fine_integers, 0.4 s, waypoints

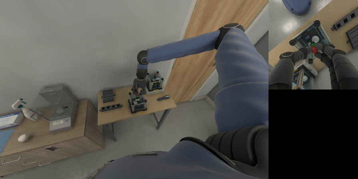R 640 -191 212, 5 6 -100, 64 77 8, 9, tips 0 -16 176, 15 16 178, -15 15 178. Base. Head -14 48. Camera 133 -27 860, 65 -16 -75, -25 -97 0
63953,-19149,21153,10587,29299,1210,885,0,-1597,17563,1517,1569,17790,-1517,1507,17775,0,0,0,-2502,8378

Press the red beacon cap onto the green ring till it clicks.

63918,-19103,20701,10554,29230,1089,0,0,-438,17079,1517,560,17385,-1517,599,17460,1,1,4,-2492,8377
